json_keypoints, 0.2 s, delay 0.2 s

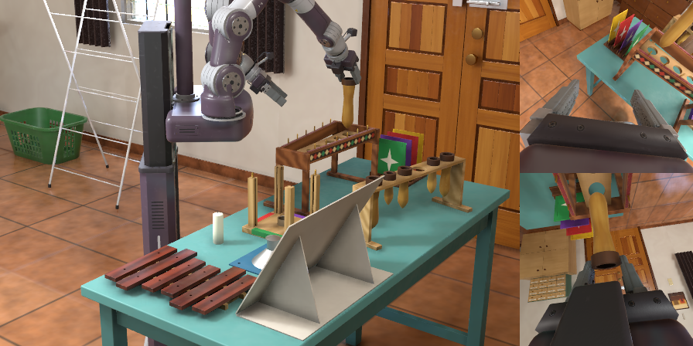R 473 105 374, 39 56 -73, -82 57 0, 49. L 267 298 259, 75 -10 -65, -9 -99 4, 94. Base. Camera 73 -2467 926, 4 95 -32, 100 -4 0
{"right": {"points": [426.8, 37.2, 461.5, 501.5, 85.2, 373.8, 445.1, 124.3, 374.0]}, "left": {"points": [176.3, 309.8, 336.8, 261.4, 241.5, 261.1, 272.0, 354.9, 256.4]}, "base": [0.0, 0.0, 0.000]}

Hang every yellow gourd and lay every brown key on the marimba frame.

{"right": {"points": [433.4, 45.9, 409.0, 505.1, 96.7, 322.0, 455.9, 131.0, 322.1]}, "left": {"points": [175.9, 309.6, 336.8, 261.1, 241.2, 261.1, 271.7, 354.6, 256.5]}}
